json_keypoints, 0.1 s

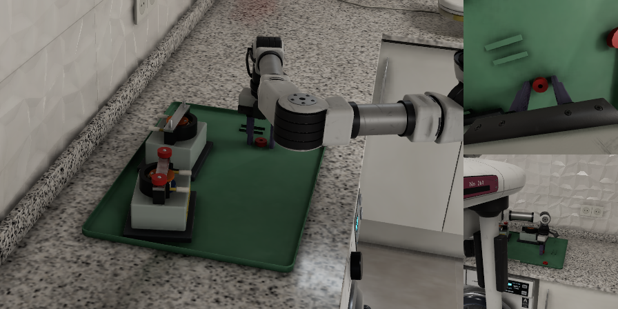R 702 -120 917, 0 0 -100, -100 -9 0, 42. Base. Camera 255 1425 1762, 28 -83 -48, -94 -34 5
{"arm": {"points": [702.6, -120.1, 1037.4, 733.1, -117.4, 917.3, 671.1, -122.8, 917.6]}, "base": [0.0, 0.0, 0.000]}

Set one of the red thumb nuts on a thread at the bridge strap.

{"arm": {"points": [702.6, -120.0, 1037.5, 713.2, -119.1, 917.5, 691.1, -121.1, 917.5]}}
